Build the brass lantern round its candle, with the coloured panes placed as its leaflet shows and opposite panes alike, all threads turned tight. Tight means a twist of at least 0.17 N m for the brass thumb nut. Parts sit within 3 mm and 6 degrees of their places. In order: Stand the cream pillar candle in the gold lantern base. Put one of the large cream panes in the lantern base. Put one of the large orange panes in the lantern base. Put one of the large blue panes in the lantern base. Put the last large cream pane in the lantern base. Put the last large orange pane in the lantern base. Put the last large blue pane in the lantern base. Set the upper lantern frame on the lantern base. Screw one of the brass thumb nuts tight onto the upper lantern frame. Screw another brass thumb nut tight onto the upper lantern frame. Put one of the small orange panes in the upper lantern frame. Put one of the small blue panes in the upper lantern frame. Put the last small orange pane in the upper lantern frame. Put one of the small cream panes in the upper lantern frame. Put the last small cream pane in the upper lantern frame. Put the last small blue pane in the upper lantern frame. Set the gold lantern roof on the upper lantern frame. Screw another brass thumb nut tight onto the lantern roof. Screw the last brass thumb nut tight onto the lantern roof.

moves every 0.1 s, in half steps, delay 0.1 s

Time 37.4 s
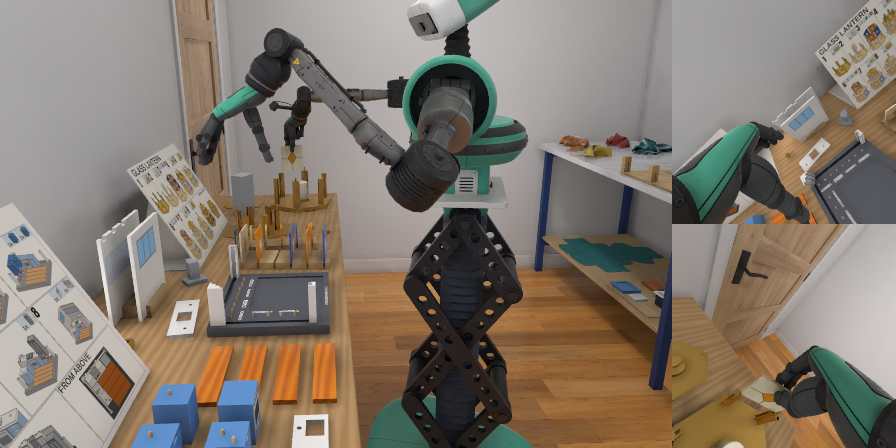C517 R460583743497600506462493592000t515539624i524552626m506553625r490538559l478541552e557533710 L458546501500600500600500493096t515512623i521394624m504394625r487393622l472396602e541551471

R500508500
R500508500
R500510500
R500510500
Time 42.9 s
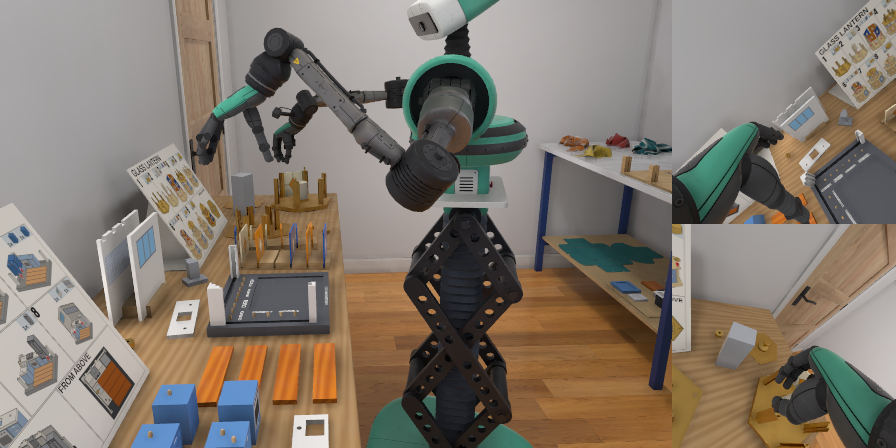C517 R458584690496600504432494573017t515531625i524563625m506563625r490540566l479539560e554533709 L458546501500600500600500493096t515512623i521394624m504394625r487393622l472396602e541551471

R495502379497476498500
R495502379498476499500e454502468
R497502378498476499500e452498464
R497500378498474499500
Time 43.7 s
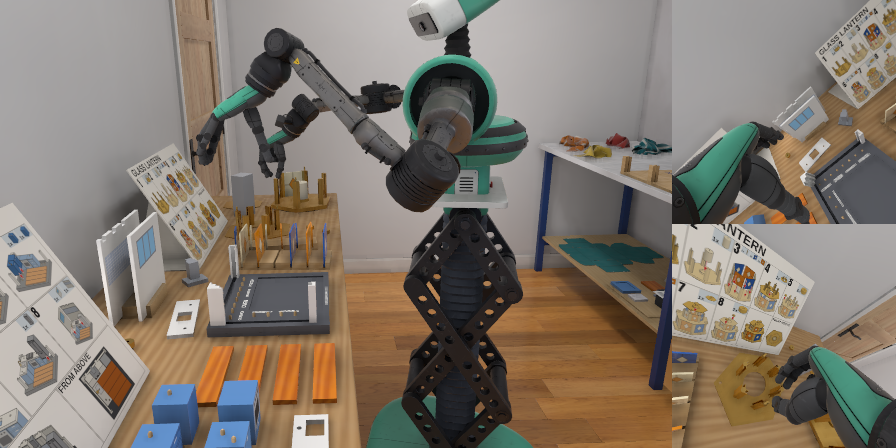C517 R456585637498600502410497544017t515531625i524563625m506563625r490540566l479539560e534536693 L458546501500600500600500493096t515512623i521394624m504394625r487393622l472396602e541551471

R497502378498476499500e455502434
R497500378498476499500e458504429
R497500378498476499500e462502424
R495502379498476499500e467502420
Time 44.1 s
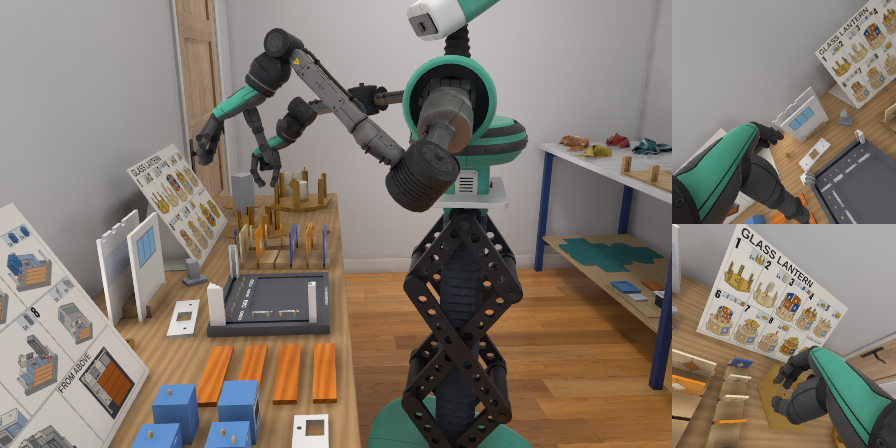C517 R455585610499600501404499527017t515531625i524563625m506563625r490540566l479539560e524536678 L458546501500600500600500493096t515512623i521394624m504394625r487393622l472396602e541551471

R497506380500476500500e472504417
R498512386500476500500e478506419
R498538416500482500500e488518436
R497562450499490502500e497528460
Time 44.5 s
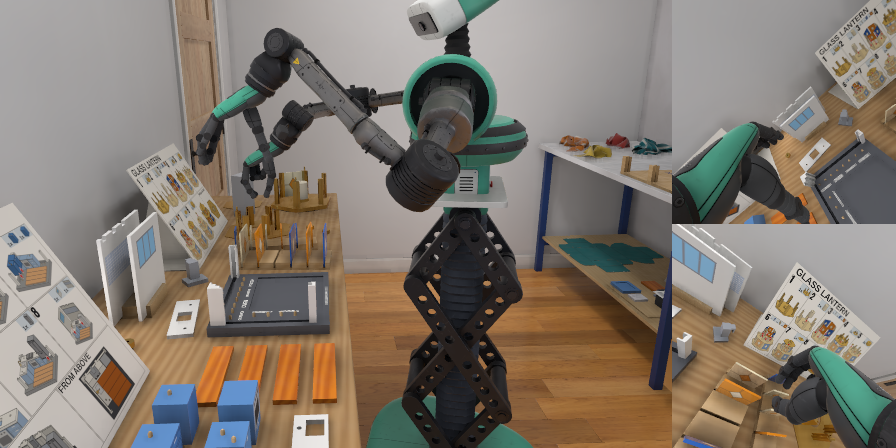C517 R454587584500600501400500509017t515531625i524563625m506563625r490540566l479539560e517537660 L458546501500600500600500493096t515512623i521394624m504394625r487393622l472396602e541551471

R498562479
R500548497
R500524503
hold
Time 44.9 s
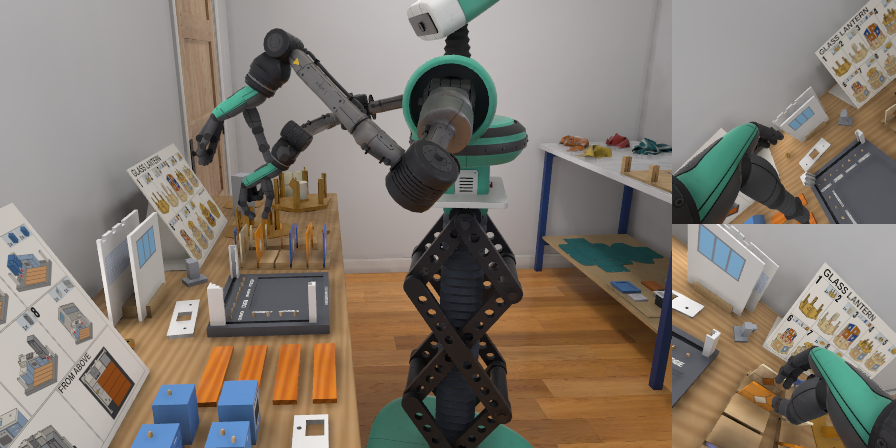C517 R454599577500600501400500504017t515531625i524563625m506563625r490540566l479539560e517542654 L458546501500600500600500493096t515512623i521394624m504394625r487393622l472396602e541551471

hold
hold
hold
hold
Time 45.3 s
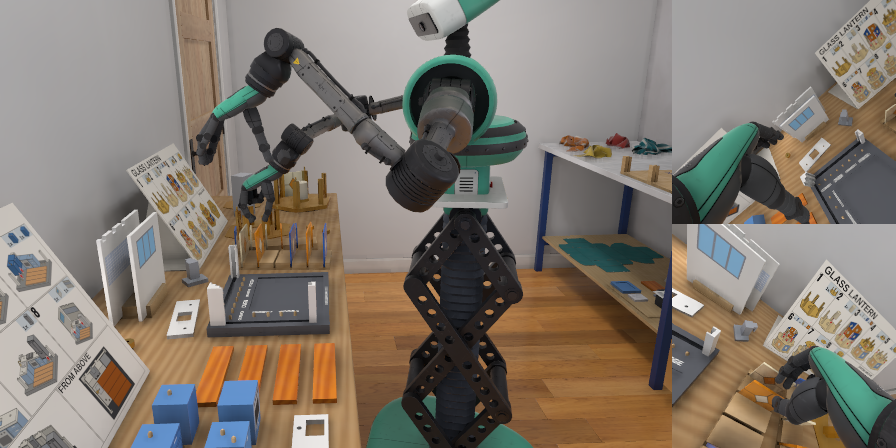C517 R454600577500600500400500505017t515531625i524563625m506563625r490540566l479539560e517543654 L458546501500600500600500493096t515512623i521394624m504394625r487393622l472396602e541551471

hold
R497512500
R494522501
R497530500
R497534500
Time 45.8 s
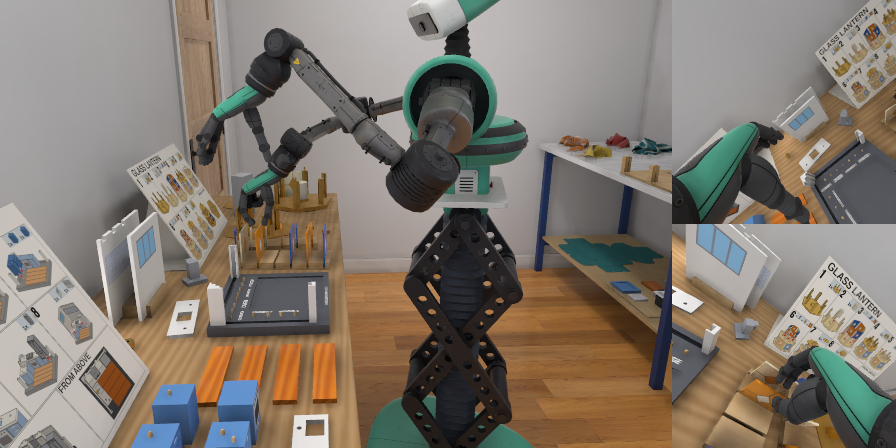C517 R453603578500600500400500505017t515531625i524563625m506563625r490540566l479539560e517544653 L458546501500600500600500493096t515512623i521394624m504394625r487393622l472396602e541551471

R500534500
R502526501
R502514501
R500506500
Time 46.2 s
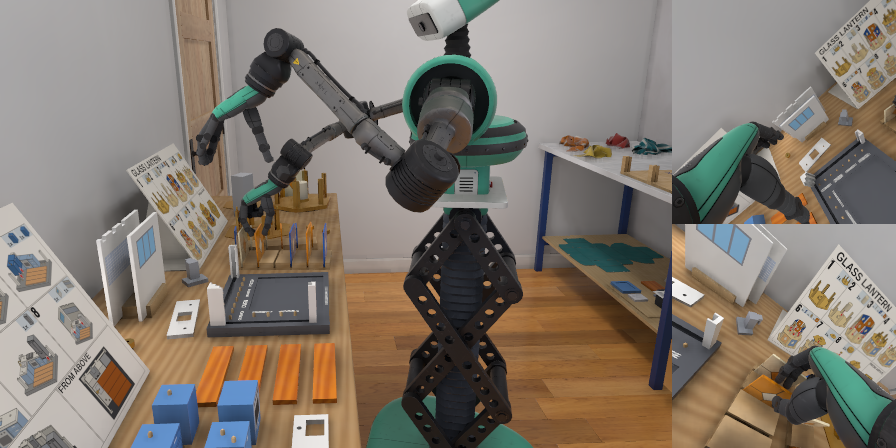C517 R453609578500600500400500505017t515531625i524563625m506563625r490540566l479539560e518547652 L458546501500600500600500493096t515512623i521394624m504394625r487393622l472396602e541551471

hold
hold
R500498500t500503500i500498500m500497500
Rt500506500i500496500m500495500
Rm500495500
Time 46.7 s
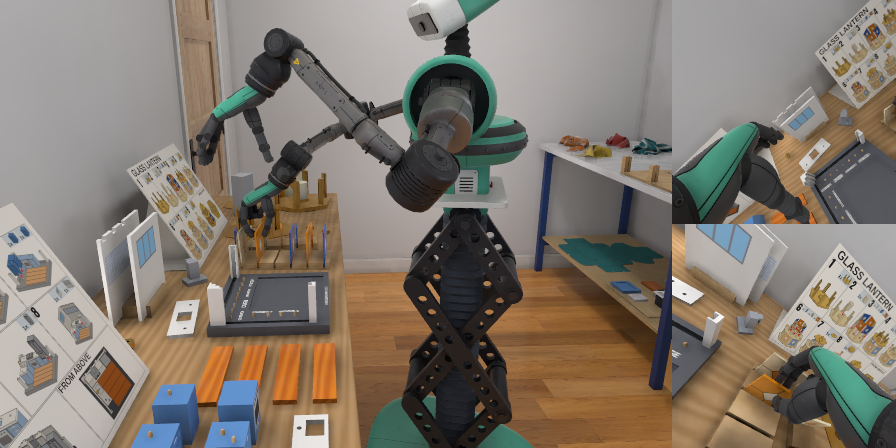C517 R453610578500600500400500505014t515532625i524562625m506561625r490540566l479539560e518548652 L458546501500600500600500493096t515512623i521394624m504394625r487393622l472396602e541551471

Rt500505500i500496500m500495500
Rt500505500i500496500m500495500
Rt500505500i500496500m500495500
Ri500496500m500495500
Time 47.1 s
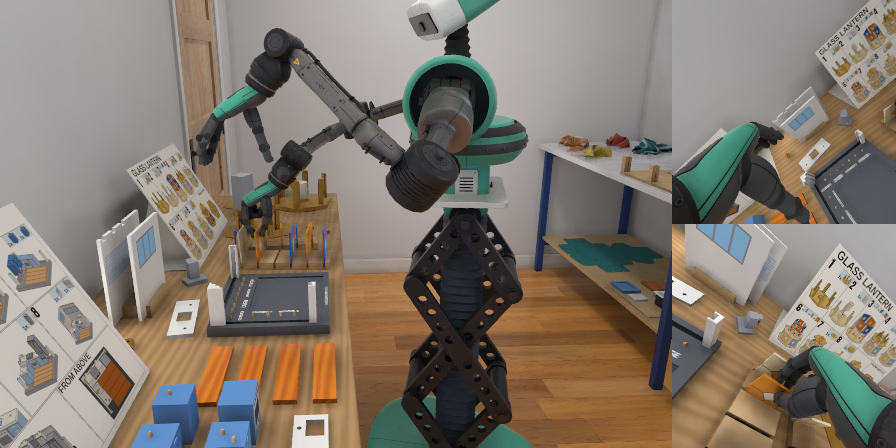C517 R453610578500600500400500505003t515538625i524557625m506555626r490540566l479539560e518548652 L458546501500600500600500493096t515512623i521394624m504394625r487393622l472396602e541551471

Rt500500499i500496500m500500499
Ri500495500
Rt501507498i499499499m500496498
Rt502516495i499496498m500492497r500500498l500500498
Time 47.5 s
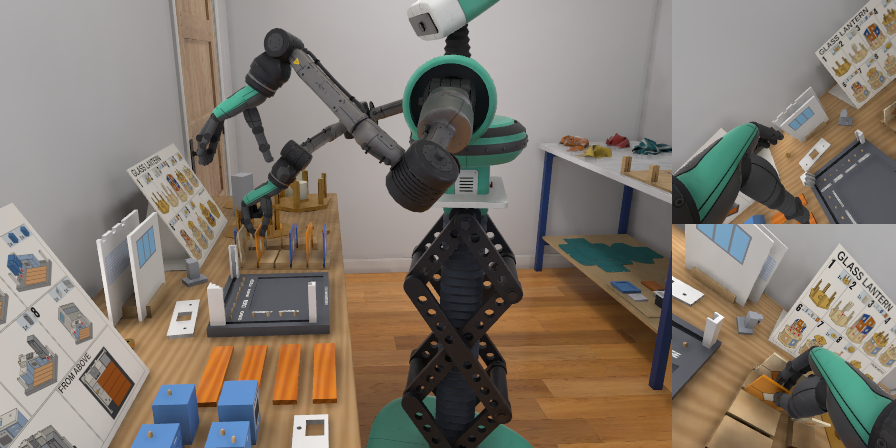C517 R453610578500600500400500505002t515537625i524553626m506555625r490540566l479539560e518548652 L458546501500600500600500493096t515512623i521394624m504394625r487393622l472396602e541551471

Rt502523492i498494497m499489496r500500497l501500497
R500496500t502523491i498491496m499489495
R500482500m498488494r500500497l501501497
R500466500t502521492r500500497e495480506
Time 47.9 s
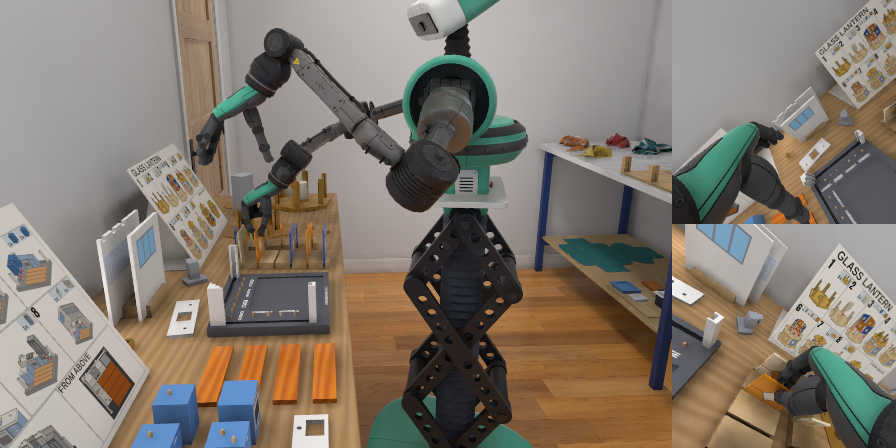C517 R453609578500600500400500505000t515540624i524554625m507554626r490540563l479539557e518548652 L458546501500600500600500493096t515512623i521394624m504394625r487393622l472396602e541551471

R500450500l500500498e494472508
R502438501r500500497l500500498e494470508
R502424501e494466508
R500418500r500501497l500501498e495464506
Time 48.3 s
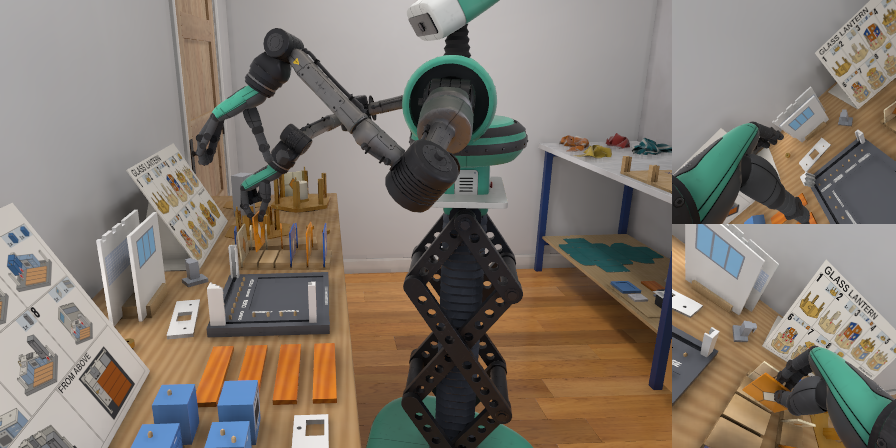C517 R453598578499600500400499505000t515540625i524554625m505553626r490540560l479540554e517543654 L458546501500600500600500493096t515512623i521394624m504394625r487393622l472396602e541551471

R501430498500498497500e496468505
R500450500
R500474500500500500500r500501499l500501498
hold
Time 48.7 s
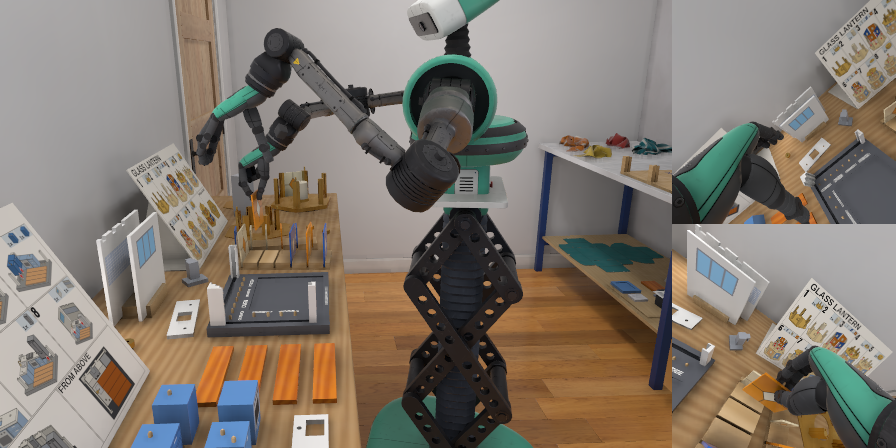C517 R453585578500600500400500504000t515540625i524554625m505553626r490541557l479541552e516536655 L458546501500600500600500493096t515512623i521394624m504394625r487393622l472396602e541551471

hold
Rr499501499
Rr499498501
hold
Rr500498501
Rr500498501
hold
Rr500498501
hold
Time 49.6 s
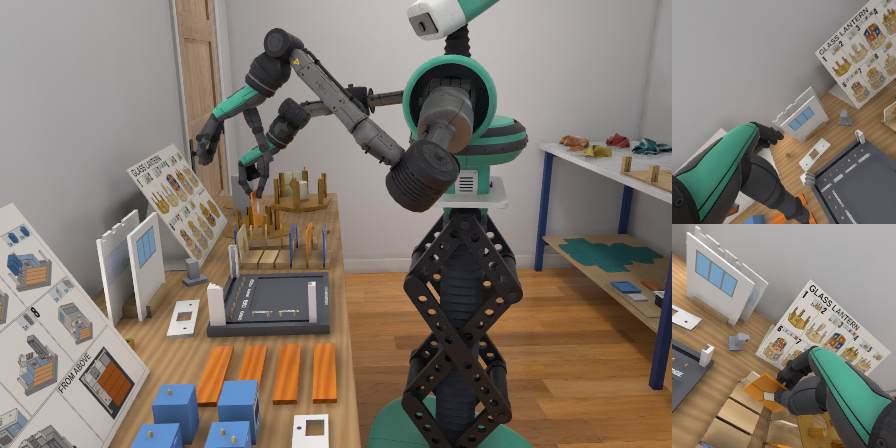C517 R453584578500600500400500504000t515540625i524554625m505553626r490538558l478541551e516536655 L458546501500600500600500493096t515512623i521394624m504394625r487393622l472396602e541551471

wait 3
R500478503
R501456508
R499440532
R497438560
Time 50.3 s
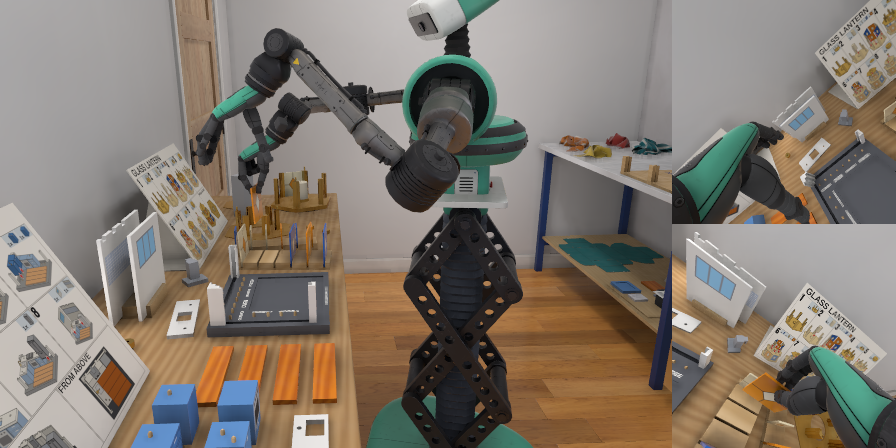C517 R453580578500600500400500504000t515540625i524554625m505553626r490538559l478541551e516534655 L458546501500600500600500493096t515512623i521394624m504394625r487393622l472396602e541551471

R496454592e517478575
R497478615502500501500
R497490625
R497496625
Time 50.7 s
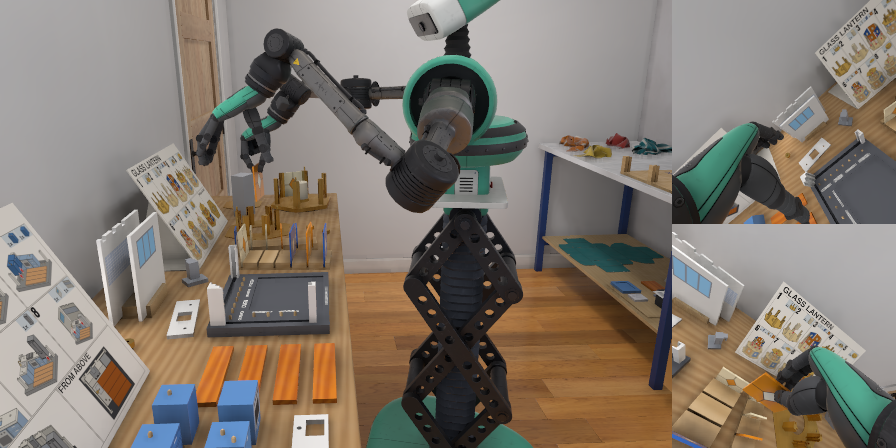C517 R452570596499600500400499504000t515540625i524554625m505553626r490538559l478541551e520530671 L458547501500600500600500493096t515512623i521394624m504394625r487393622l472396602e541551471

R497498625500500500500e553500589
R497496625502500501500e556498582
R496496622e559498574
R496498622
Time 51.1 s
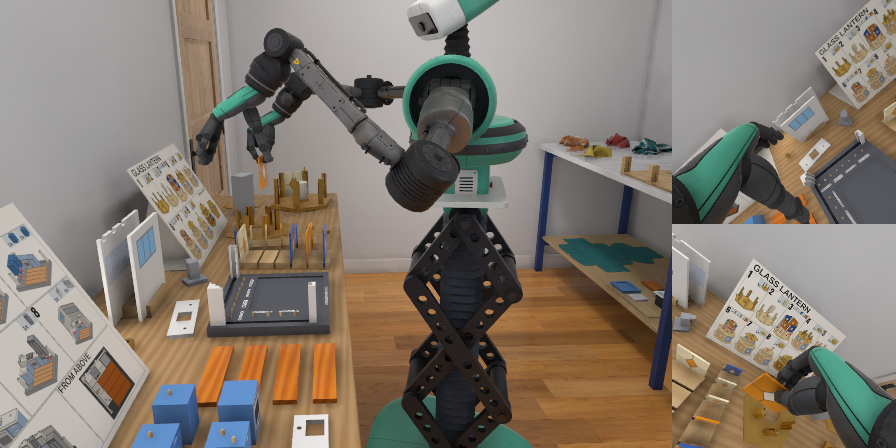C517 R452570623498600501400498504000t515540625i524554625m505553626r490538559l478541551e531531690 L458546501500600500600500493096t515512623i521394624m504394625r487393622l472396602e541551471

R495496624502500501500
R497498625
R497498625
R495496624e552492537
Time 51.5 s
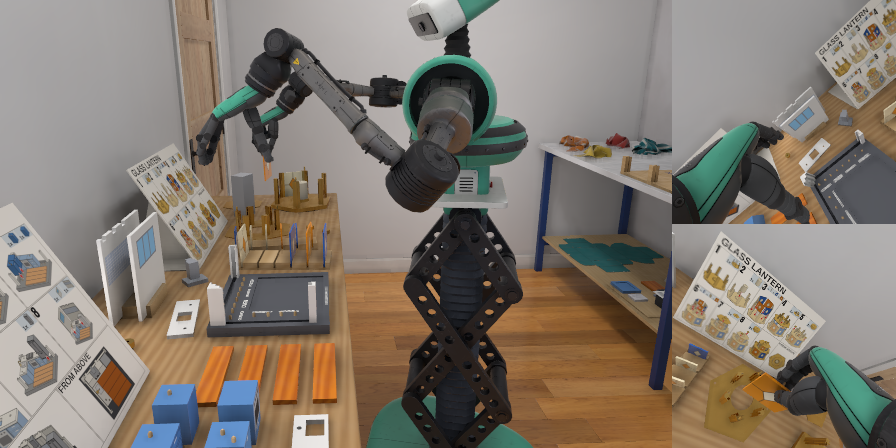C517 R451570650498600501400498504000t515540625i524554625m505553626r490538559l478541551e544531702 L458546501500600500600500493096t515512623i521394624m504394625r487393622l472396602e541551471

R495496624500500503500
R495496624
R497496625
R497498625502500501500
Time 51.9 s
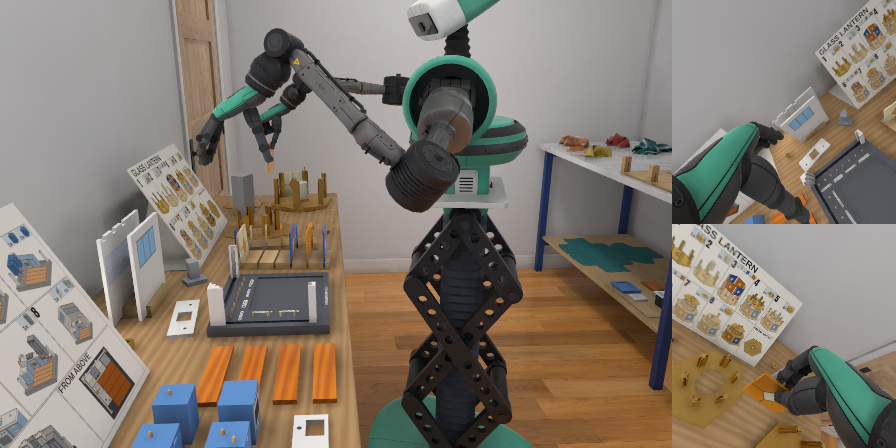C517 R450569677496600501400496504000t515540625i524554625m505553626r490538559l478541551e554531709 L458546501500600500600500493096t515512623i521394624m504394625r487393622l472396602e541551471

R495496624
R496498622
R496500622502502501500e510496503
R497508618e498498499
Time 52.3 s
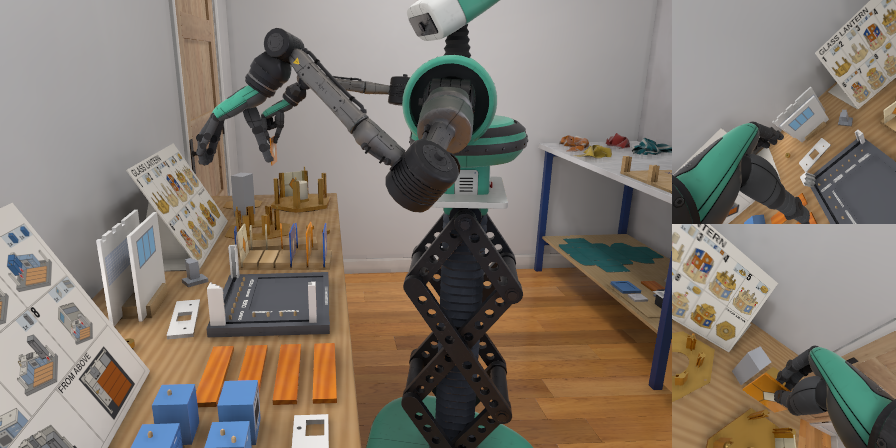C517 R449569704496600502400496503000t515540625i524554625m505553626r490538559l478541551e559531711 L458546501500600500600500493096t515512623i521394624m504394625r487393622l472396602e541551471

R498530593500500503500e497506498
R499556559
R498558529502500501500
R498544509
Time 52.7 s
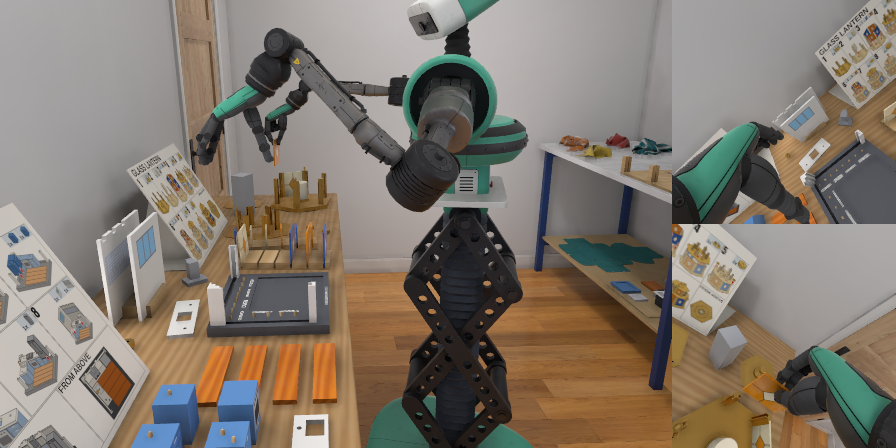C517 R449575724495600501400495504000t515540625i524554625m505553626r490538559l478541551e558532711 L458546501500600500600500493096t515512623i521394624m504394625r487393622l472396602e541551471

R500522500
hold
hold
hold
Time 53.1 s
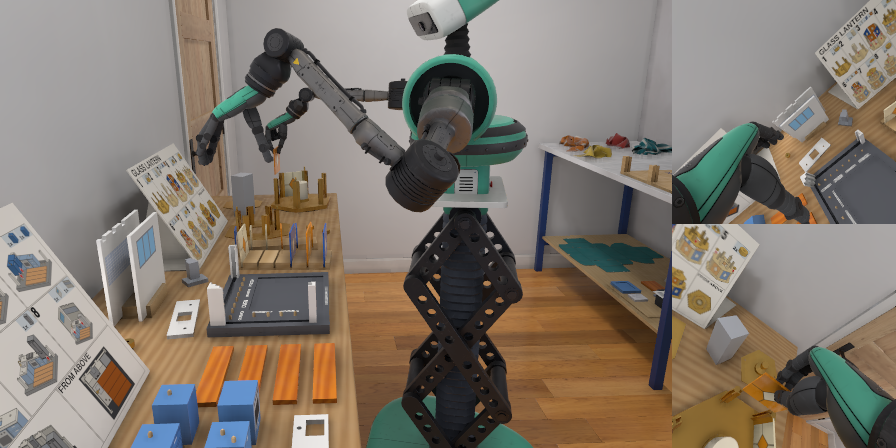C517 R448581725495600502400495504000t515540625i524554625m505553626r490538559l478541551e558535711 L458546501500600500600500493096t515512623i521394624m504394625r487393622l472396602e541551471

hold
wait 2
R500500500
R500504500
R500506500500500497500
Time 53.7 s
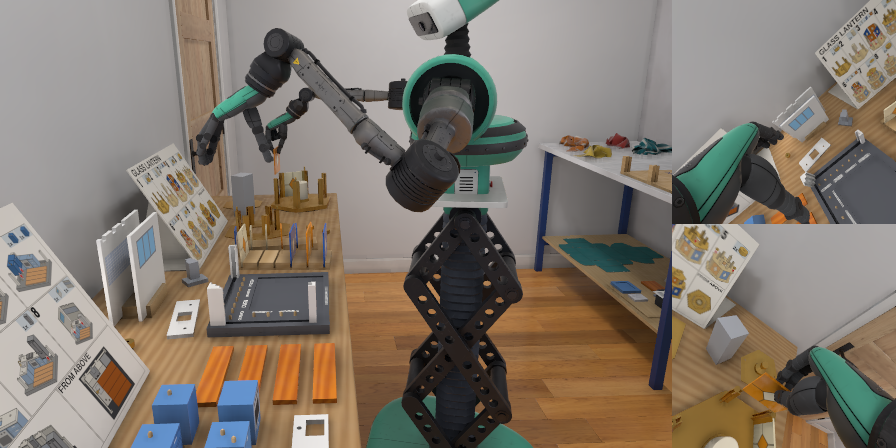C517 R448582725495600502400495504000t515540625i524554625m505553626r490538559l478541551e558535711 L458546501500600500600500493096t515512623i521394624m504394625r487393622l472396602e541551471

R500506500
R498506499
R500508500
R500510500
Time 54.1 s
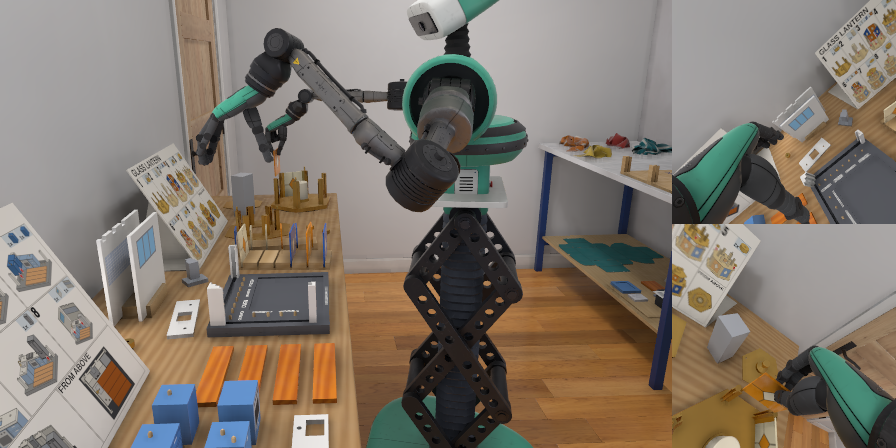C517 R448583725496600502400496504000t515540625i524554625m505553626r490538559l478541551e557535710 L458546501500600500600500493096t515512623i521394624m504394625r487393622l472396602e541551471

R500510500
R501510498
R501508498
R500508500
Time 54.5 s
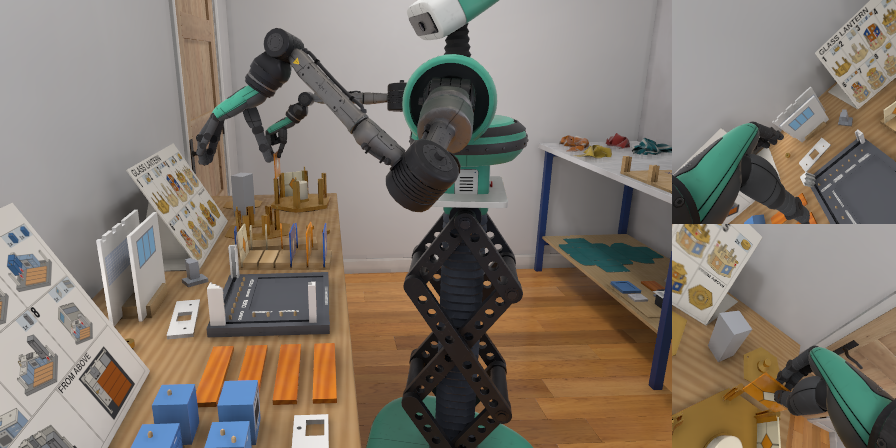C517 R448586725496600502400496504000t515540625i524554625m505553626r490538559l478541551e557536710 L458546501500600500600500493096t515512623i521394624m504394625r487393622l472396602e541551471

R500510500
R500508500
hold
hold
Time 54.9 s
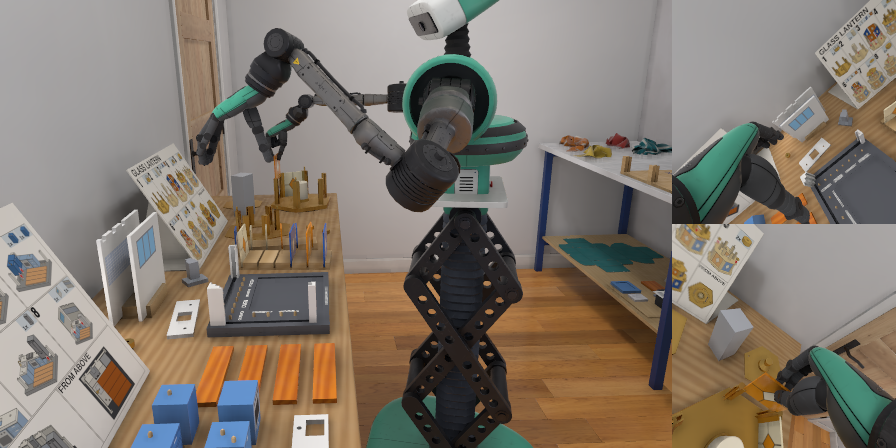C517 R448588725496600502400496504000t515540625i524554625m505553626r490538559l478541551e557537710 L458546501500600500600500493096t515512623i521394624m504394625r487393622l472396602e541551471

hold
R501516498
R500534500
R500548500
R500554500
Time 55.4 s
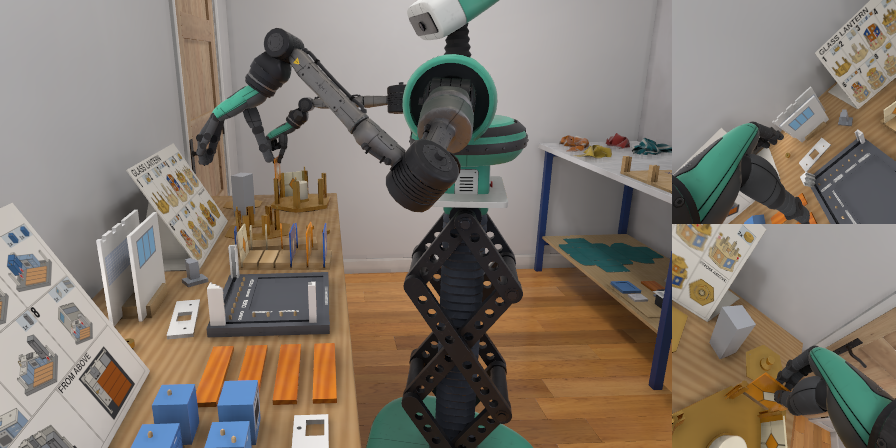C517 R448591725496600502400496504000t515540625i524554625m505553626r490538559l478541551e557538710 L458546501500600500600500493096t515512623i521394624m504394625r487393622l472396602e541551471

R502556501
R502552501
R500542500
R500530500
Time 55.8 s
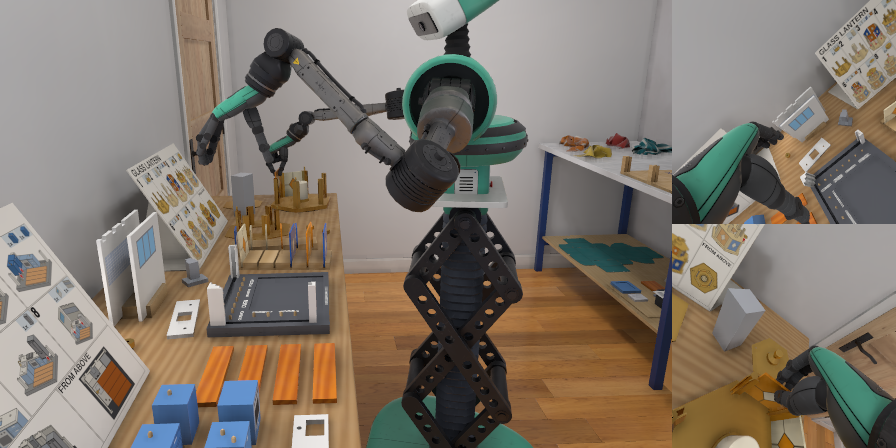C517 R449603725496600502400496504000t515540625i524554625m505553626r490538559l478541551e556542708 L458546501500600500600500493096t515512623i521394624m504394625r487393622l472396602e541551471

R500514500
R500504500
hold
hold
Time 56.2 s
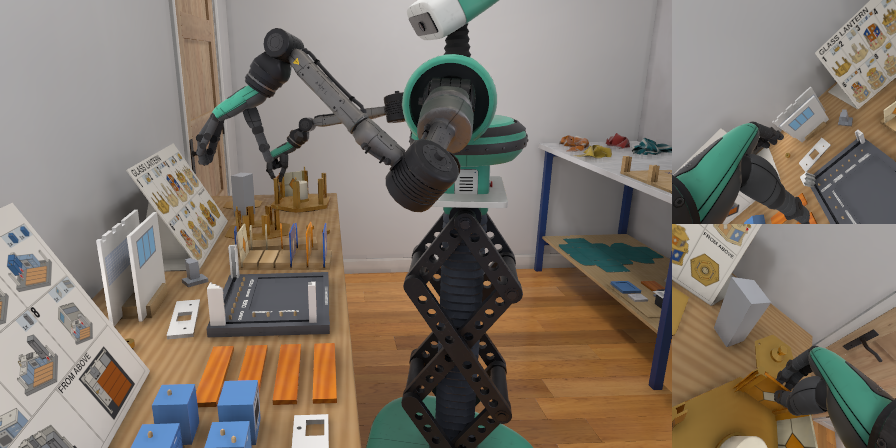C517 R448607725496600502400496504000t515540625i524554625m505553626r490538559l478541551e555544707 L458546501500600500600500493096t515512623i521394624m504394625r487393622l472396602e541551471

Rt501511496i499495498m500494497
Rt500499500i500499500m500499500
Ri500501500m500501500
Rt500499500i500502500m500502500
Rt500499500i500503500m500503500
Rt500498500i500503500m500503500
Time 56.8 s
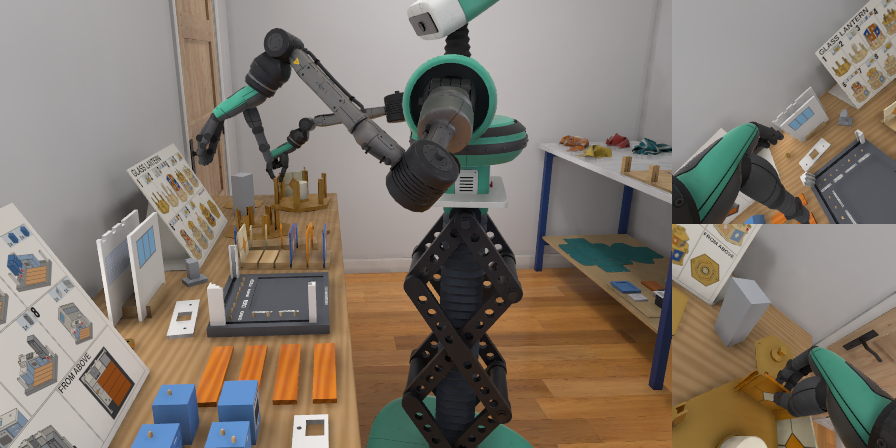C517 R448607725496600502400496504003t514538625i524556625m504555626r490538559l478541551e555544707 L458546501500600500600500493096t515512623i521394624m504394625r487393622l472396602e541551471

Rt500492499i500508500m500507500r500501503l500500502
Rt501493499i500506500m501506499l500499503
Ri500503500r500502506l501498506
Rt500498500m501502500l500499504
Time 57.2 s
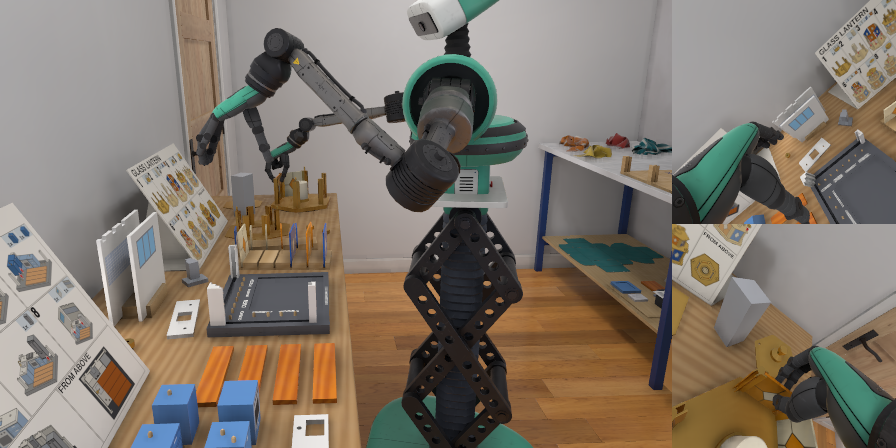C517 R448607725496600502400496504015t515532624i524562625m505561626r490538561l478541552e555544707 L458546501500600500600500493096t515512623i521394624m504394625r487393622l472396602e541551471

Rm501501500
Rl500500502
Rt500501500r500501501
hold
Rl500500501
R500490500l500500501
